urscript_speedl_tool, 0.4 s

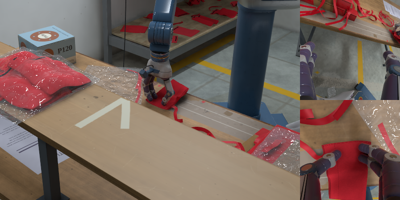R 42 820 1450, -1 100 0, -74 0 68, 32, tips 0 -25 145, 12 24 146, -12 23 146. L 594 686 1423, -66 57 -49, -73 -33 60, 126, tips 0 75 145, 12 -74 147, -12 -74 147. Camera 1598, 1 49 87, 100 -2 0

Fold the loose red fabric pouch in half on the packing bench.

speedl(in_tool([-0.001, -0.008, 0.003, 0.01, 0.00, 0.00]), a=5) # right
rq_move(123) # right
set_thumb([0.000, -0.023, -0.002]) # right
set_index([0.000, 0.023, -0.002]) # right
set_middle([0.000, 0.025, -0.002]) # right
speedl(in_tool([0.000, 0.000, 0.000, 0.00, 0.00, 0.00]), a=5) # left
rq_move(0) # left
set_thumb([0.000, 0.000, 0.000]) # left
set_index([0.000, 0.000, 0.000]) # left
set_middle([0.000, 0.000, 0.000]) # left
